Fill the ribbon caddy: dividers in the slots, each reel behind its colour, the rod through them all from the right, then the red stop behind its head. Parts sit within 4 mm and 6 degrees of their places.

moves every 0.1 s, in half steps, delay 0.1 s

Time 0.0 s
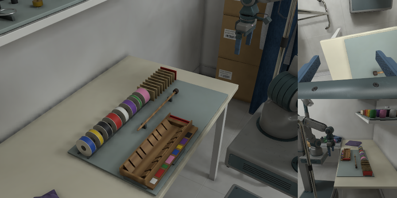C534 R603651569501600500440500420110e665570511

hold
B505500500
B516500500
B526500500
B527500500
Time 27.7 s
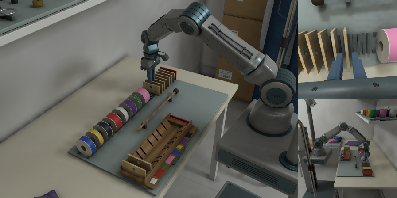C534 R500702582500600498447498415017e540597519

hold
R500500500
hold
R498510501
R500528503
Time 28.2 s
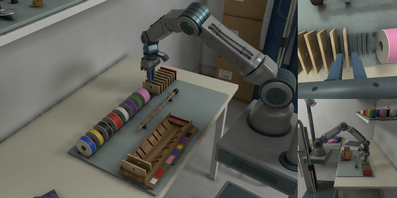C534 R500703582500600498447498415017e540598519

R500542503
R500542503
R500530500
R500514500500498500500
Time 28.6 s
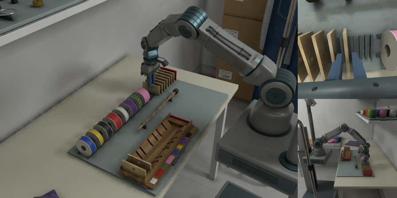C534 R500710582500600498447498415017e538602521

hold
R500500500
R500500500500500500483
hold
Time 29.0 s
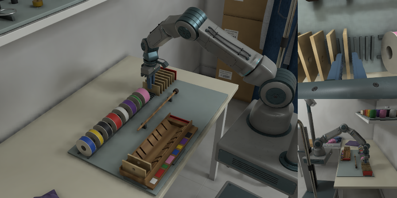C534 R500711582500600498448498415009e538602521

hold
hold
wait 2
R502478499
R500452497
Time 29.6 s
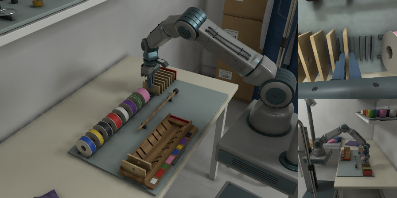C534 R500711582500600498448498415005e539602521

R501424494e513462477
R504412489
R514416462
R520430431
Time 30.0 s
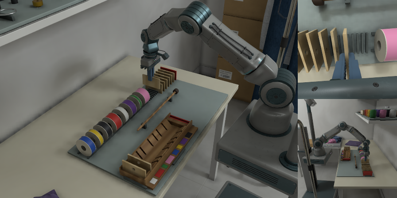C534 R500695580500600498448498414005e543591515

R524456406
R522482395499502498500
R513498389
R503502386
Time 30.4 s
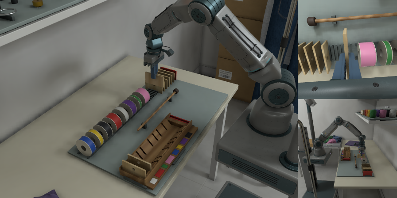C534 R505687560501600498448499415005e549578500

R496506387e515474431
R492508388e512480433
R489508387500500500500e512482437
R487506389
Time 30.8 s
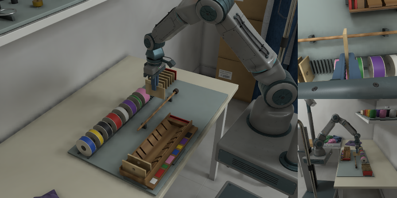C534 R504688536501600498448499415005e552573486

R487508389
R486508387
R486510387
R488508386
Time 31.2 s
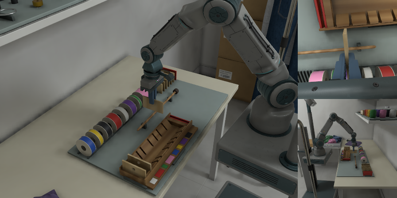C534 R502690512501600499447500415005e555571475

R486508387
R489508387e511504441
R489508387e509506440
R489510387
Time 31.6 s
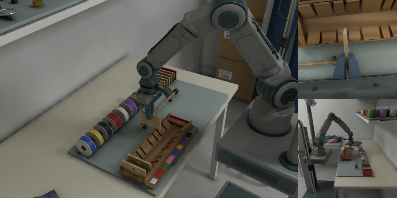C534 R499692488501600499448500415005e557572462

R490514392
R490518399
R492518418
R496518440
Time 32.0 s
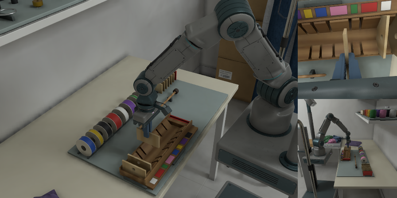C534 R497695466502600499447500415005e558575452

R498514468
R500508490
hold
hold
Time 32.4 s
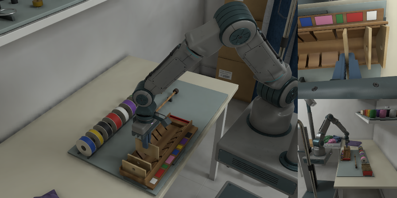C534 R497698460502600499448500415005e558576450

hold
R498510501
R498518501
R498522501
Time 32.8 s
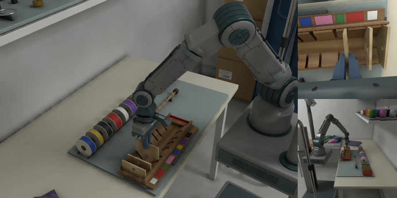C534 R497700460502600499447500415005e556577450

R500520500
R500524500
R500530500
R500526500
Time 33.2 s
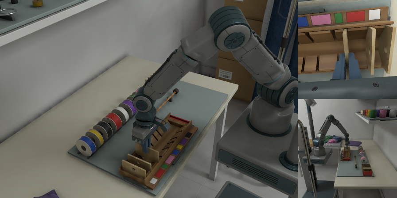C534 R497704460501600499448500415005e554579450

R500518500
R501510502
hold
hold
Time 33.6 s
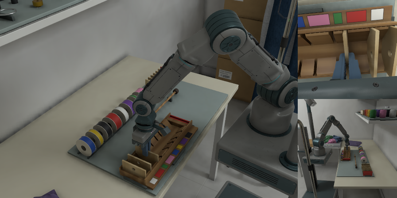C534 R497708460501600499447500415005e552581450

hold
R500500500500498500512
hold
hold
hold
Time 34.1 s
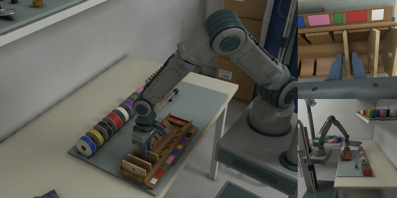C534 R497708460501600499448500414017e552581450

R502488499
R502466499e521486491
R502444509e532474498
R501428522e538464514
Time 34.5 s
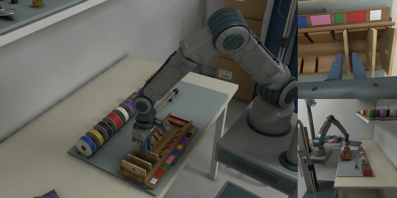C534 R497703460501600499448500414017e554580450

R502438549e528466529
R506468584
R506494606
R507504614
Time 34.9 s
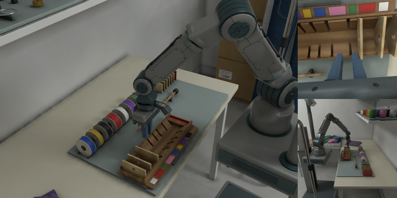C534 R497693476501600499448500414017e558573458

R507504614
R507504614
R507504614
R507504614
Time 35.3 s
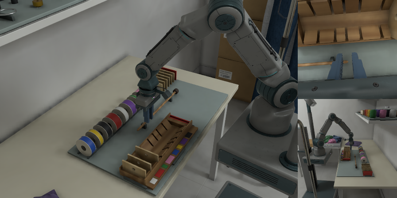C534 R499694500501600498448499414017e553573471

R508504612
R508506612e477516553
R508504612
R505504612
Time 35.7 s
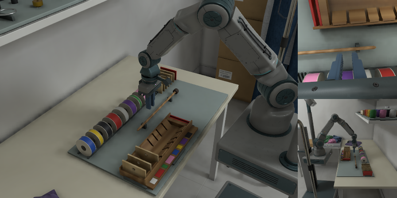C534 R500695521501600498448499414017e550575480

R505504612
R505504612
R507504614
R508504612
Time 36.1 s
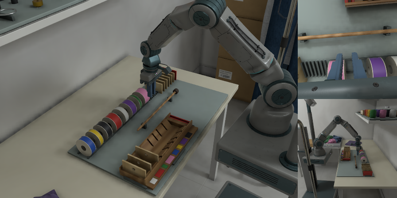C534 R501696545501600498448499414017e546580493

R508504612500502500500e485536562
R507504611
R506508609
R505514605
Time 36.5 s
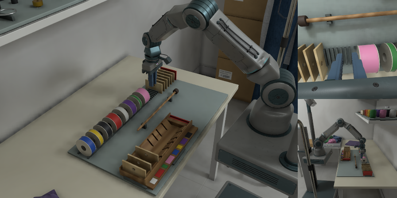C534 R502697571501600497448498415017e543589512

R505518592
R504518570
R503514543
R499510518
